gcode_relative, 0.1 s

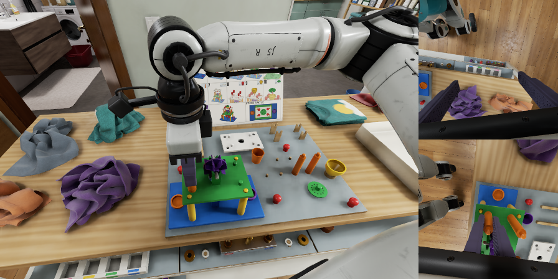R 382 -95 188, 1 -1 -100, 95 -30 1, 18. L 329 329 354, 0 0 -100, 0 100 0, 128. Base. Head -24 43. Camera 145 -34 520, 67 -30 -68, -41 -91 0

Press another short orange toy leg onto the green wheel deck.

T1 G91 G1 X0.0 Y0.0 Z0.0 A0.0 B0.0 C0.0 S29.5
